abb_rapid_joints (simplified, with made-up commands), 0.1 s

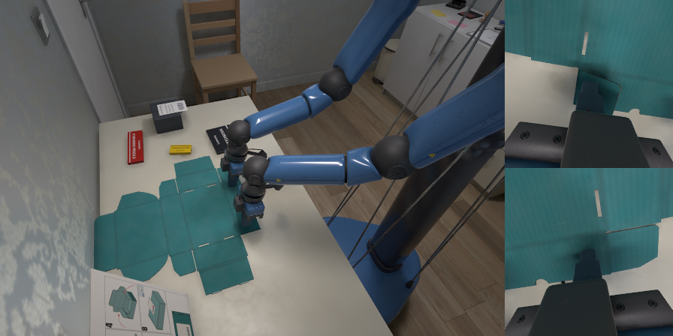R joints -6 21 57 0 -70 1, 574 -169 17, 14 1 -99, 8 -100 0, 0. L joints -24 28 50 -4 -71 30, 567 10 37, 14 2 -99, 8 -100 0, 0. Torso joints 801. Base. Camera 685 507 825, -18 -66 -73, -97 25 1
T_ROB_R: MoveAbsJ [-5.5,20.8,57.3,-0.2,-70.0,0.7], v10, fine, tool0;
T_ROB_R: g_MoveTo 0.0;
T_ROB_L: MoveAbsJ [-24.5,27.6,50.2,-4.3,-71.0,30.3], v10, fine, tool0;
T_ROB_L: g_MoveTo 0.0;
Set_torso [801.3];
Set_base [0.0,0.0,0.0];

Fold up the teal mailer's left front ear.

T_ROB_R: MoveAbsJ [-5.5,21.0,56.0,-0.1,-69.0,0.7], v60, fine, tool0;
T_ROB_L: MoveAbsJ [-24.7,29.9,42.9,-4.5,-66.2,31.4], v300, fine, tool0;
T_ROB_L: g_MoveTo 40.0;
